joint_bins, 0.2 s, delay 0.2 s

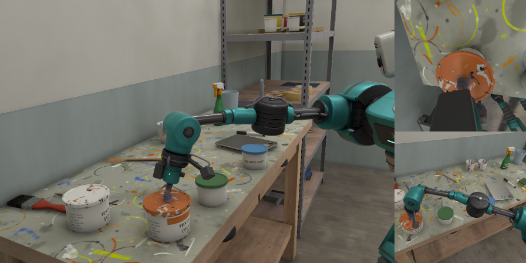R joints 119 8 -97 16 -83 75 -135, 683 -126 82, 29 4 -96, -57 -79 -20, 40. Torso joints 403. Camera 838 602 468, -30 -91 -28, -95 32 -3

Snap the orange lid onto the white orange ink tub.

129 130 128 133 128 129 130 255 128
